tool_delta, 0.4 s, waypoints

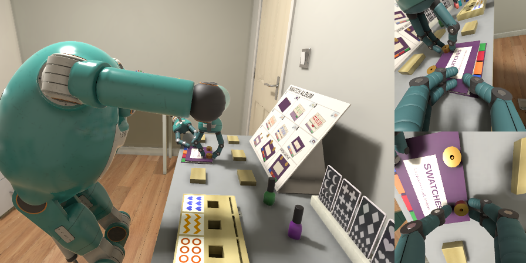R 56 356 838, 0 100 -1, 99 0 -16, 27, tips 0 -23 146, 12 21 147, -12 22 147. L -17 360 941, 38 43 -82, -90 36 -23, 7, tips 0 12 145, 12 -12 146, -12 -12 147. Base. Camera 388, 1 31 95, 100 -3 0

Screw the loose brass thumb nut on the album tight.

R497502501500499397501t500500500i500500500m500499500 L492504502499498499508t500508503i500500501m500502500 B500500500
